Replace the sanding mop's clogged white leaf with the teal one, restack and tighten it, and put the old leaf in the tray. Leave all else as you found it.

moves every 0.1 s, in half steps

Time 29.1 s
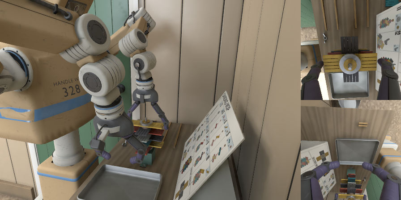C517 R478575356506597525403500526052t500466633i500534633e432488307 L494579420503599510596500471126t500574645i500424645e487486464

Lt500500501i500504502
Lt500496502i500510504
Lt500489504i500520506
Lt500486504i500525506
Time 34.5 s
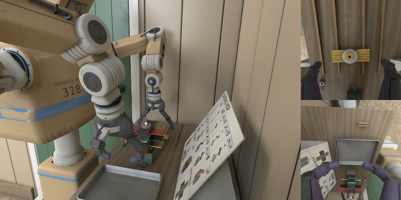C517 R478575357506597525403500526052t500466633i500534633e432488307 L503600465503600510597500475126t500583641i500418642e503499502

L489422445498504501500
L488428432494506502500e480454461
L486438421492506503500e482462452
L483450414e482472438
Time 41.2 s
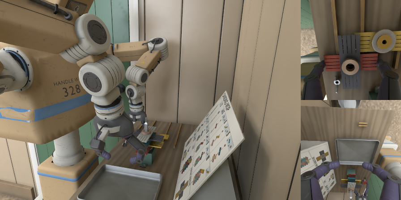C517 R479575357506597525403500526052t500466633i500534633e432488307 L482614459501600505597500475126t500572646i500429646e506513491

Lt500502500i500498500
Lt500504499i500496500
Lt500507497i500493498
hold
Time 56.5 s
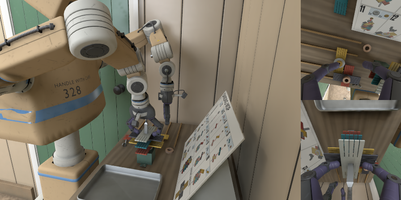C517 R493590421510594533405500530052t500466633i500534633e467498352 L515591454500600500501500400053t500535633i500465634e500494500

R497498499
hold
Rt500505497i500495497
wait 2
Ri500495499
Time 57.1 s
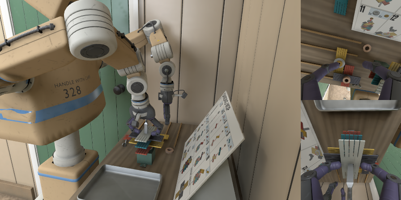C517 R493590421510594533405500530043t500470631i500530631e467498352 L515591454500600500501500400053t500535633i500465634e500494500

Ri500495500
Rt500503500i500495500
Rt500504499i500499499
Rt500506498i500497498
Ri500496498
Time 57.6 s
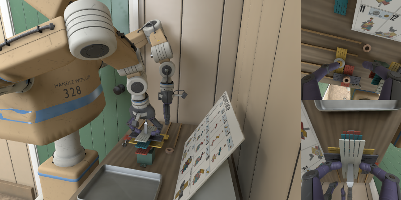C517 R493590421510594533405500530039t500472630i500527630e467498352 L515591454500600500501500400053t500535633i500465634e500494500

Rt500504499
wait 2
R497478499i500495499 L523492507500478500500
R497456499 L548488512499454503500
R497438499 L565486516499434506500
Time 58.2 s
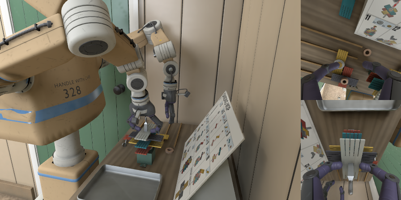C517 R493586421510594533405500530037t500473630i500527630e466496352 L520590455499600500516500401053t500535633i500465634e501494500

R497430499i500495498 L570488517499420506500
R497428499 L567492516498412504500
R496432498e479460497 L559496515498412504500
R495442489e479466490 L556500514495410503500
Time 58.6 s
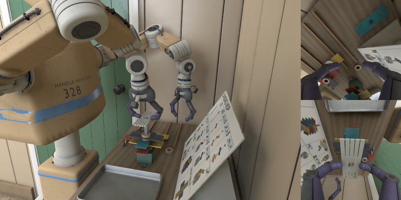C517 R493572421511594533405500530037t500473630i500527630e461487350 L534588458496600497568501427053t500535633i500465634e503499500

R491458475e482476479 L554502513494410502500
R485480455e483490459 L552506514496410500500
R480494435e480498442 L551508513496410500500
R477504415e474504426 L547512510494412499500
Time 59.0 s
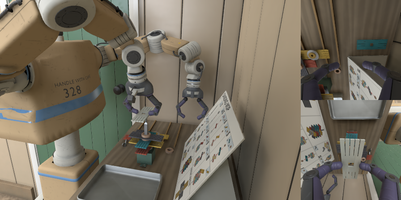C517 R491567412511594533405500530037t500473630i500527630e457484342 L545590461498600490599500483053t500535633i500465634e504505500

R474504403e466506417 L545516512494414499500
R471504398e457508414 L545520512493412497500
R470506393e450512413 L545526512493410497500
R471506395e446514418 L545532512494410494500
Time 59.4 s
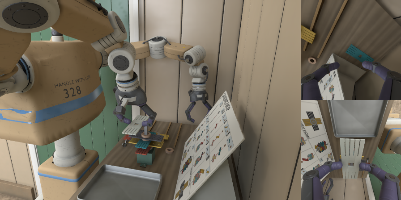C517 R486568392511594533405500530037t500473630i500527630e448485324 L556595463506599487590501544053t500535633i500465634e506512500

R471504395e441514426 L545536512494412494500
R471504402 L545544512496414493500
R474504410 L545550512497416495500
R480502432 L536548508498432494500
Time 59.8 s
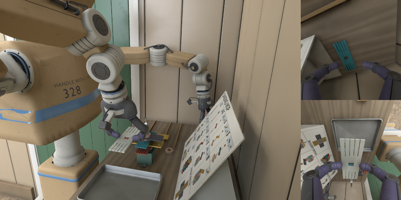C517 R481570374511594533405500530037t500473630i500527630e435489309 L565603466515598490553501584053t500535633i500465634e506522494

R487502454 L525542506498450494500
R491500478 L512526504500472496500
hold
hold
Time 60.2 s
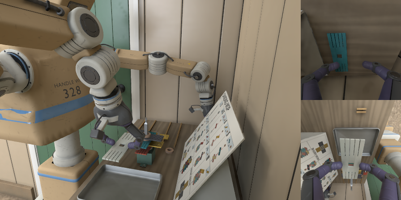C517 R478570365510594533405500530037t500473630i500527630e430491306 L570610466519598494525501597053t500535633i500465634e505529484

hold
hold
hold
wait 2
R498496504
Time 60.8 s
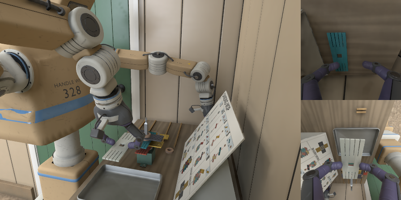C517 R478570365510594533405500530037t500473630i500527630e430490306 L571610466520598495525500597053t500535633i500465634e505528484

R499496506
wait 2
R498498501
hold
L489496493
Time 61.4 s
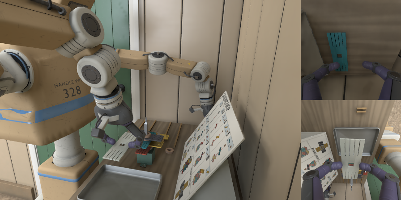C517 R479570365510594533405500530037t500473630i500527630e431490306 L571610466520598495525500597053t500535633i500465634e505528484

L483496477500502500500
L480494465
L480496465500502500500
L481496474
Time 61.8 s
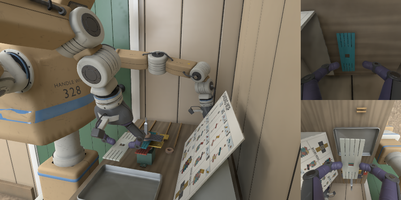C517 R479570365510594533405500530037t500473630i500527630e431490306 L568610460520598494527500596053t500535633i500465634e504528482

hold
hold
hold
hold
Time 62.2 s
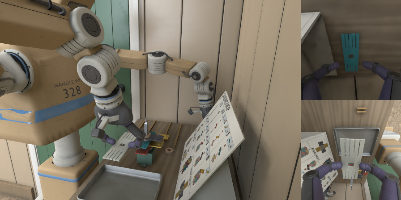C517 R479570365510594533405500530037t500473630i500527630e431490306 L568610458520598494527500596053t500535633i500465634e504528482

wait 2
L493510504
L493524504502502499500
L492528503
L492524503
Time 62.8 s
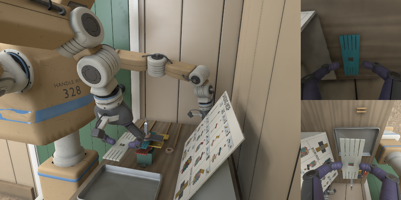C517 R479570365510594533405500530037t500473630i500527630e431490306 L567613459520598495528500596053t500535633i500465634e504531480

L493518504499500498500
L492516503
hold
hold
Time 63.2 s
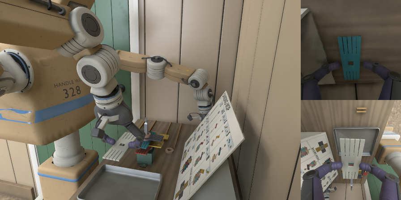C517 R479570365510594533405500530037t500473630i500527630e431490306 L567617459520598495528500596053t500535633i500466633e503533479

hold
Lt500496497i500505497
hold
Li500505498
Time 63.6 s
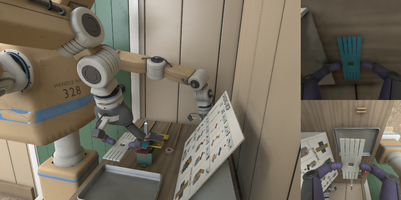C517 R479570365510594533405500530037t500473630i500527630e431490306 L568618459520598495528500596045t500531630i500470631e503533479

Lt500498499i500504499
Lt500498500i500505500
Li500505500
Lt500493500i500505500
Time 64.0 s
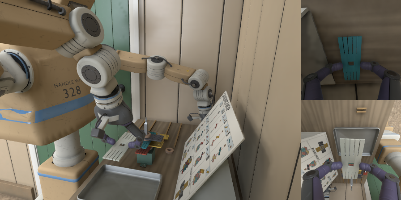C517 R479570365510594533405500530037t500473630i500527630e431490306 L568618459520598495528500596038t500529630i500475631e503533479

Lt500494500i500505500
Lt500499500i500502499
Lt500498498i500506497
Lt500497498i500507497
Li500507497
L493498504
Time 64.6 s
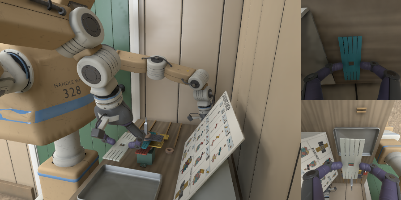C517 R479570365510594533405500530037t500473630i500527630e431490306 L568618459520598495528500596037t500529630i500475631e503533479

hold
hold
L492480505
L488462508
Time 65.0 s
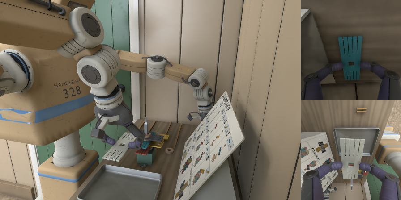C517 R479570365510594533405500530037t500473630i500527630e431490306 L567616459520598495528499596037t500529630i500475631e504532480

L481454519499500503500
L467460533502500506500
L452458552504502514500
L438456563506506525500e505458544
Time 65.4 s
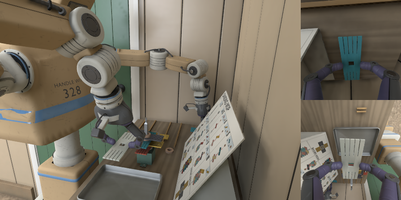C517 R479570365510594533405500530037t500473630i500527630e431490306 L561607466514599496529499596037t500529630i500475631e506525494

L423450558508506531500e498446530
L412444544509508532500e497438521
L409442510507522522500e492432521
L412446480505540511500e488432519
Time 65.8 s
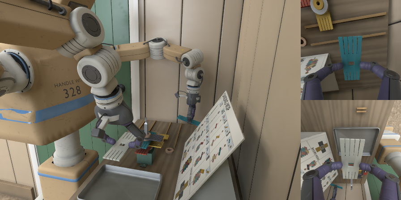C517 R479570365510594533405500530037t500473630i500527630e431490306 L544597472498600501540500592037t500529630i500475631e506513503

L421452462502556503500e487438506
L437462457500564500500e490454495
L446468456497568499500e492466491
L453470456494566499500e492472488
